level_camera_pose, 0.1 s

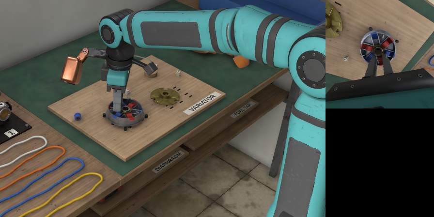R -58 841 1181, -1 100 0, -8 0 -100, 17. Camera 893, 4 58 81, 100 -7 0
R485710545499600500492500400017

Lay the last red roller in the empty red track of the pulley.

R485708545499600500492500400028
